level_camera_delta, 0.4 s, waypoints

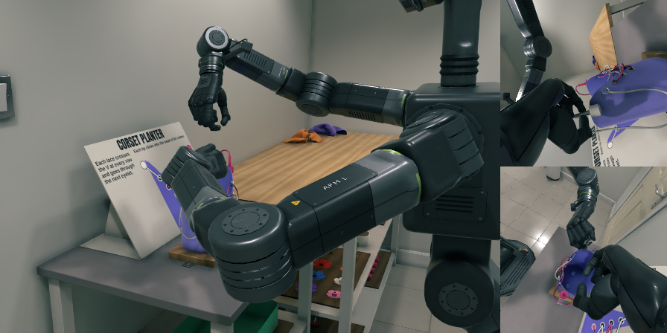R -69 200 1141, 29 96 8, -41 19 -89, 6, tips 18 32 106, 18 63 108, 6 43 74, -10 41 66, -22 39 60. L -119 286 1025, -50 35 80, -81 14 -57, 0, tips 17 -36 105, 19 -55 108, 7 -45 63, -10 -43 56, -22 -41 51. Base. Camera 500, 0 25 97, 100 -1 0

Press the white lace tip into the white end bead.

R500500500500500500501t500500500i500500500m500500499r500500499l500500500 L499500500500500500509t500506501i499489499m500501506r500502504l500502505
